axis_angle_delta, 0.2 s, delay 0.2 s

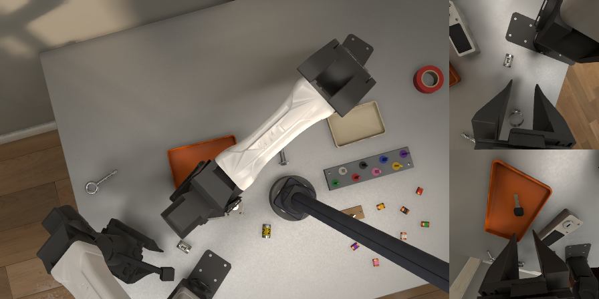R 177 66 61, 15 18 -97, -98 13 -13, 32. L 177 273 72, -35 -2 -94, -14 99 3, 44. Camera 147 49 989, 4 -6 -100, -83 -55 0

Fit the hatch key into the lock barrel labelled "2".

right position: -0.1 -1.3 -0.7; rotation: -0.82 0.58 0.02 9.2; gripper: 3.2
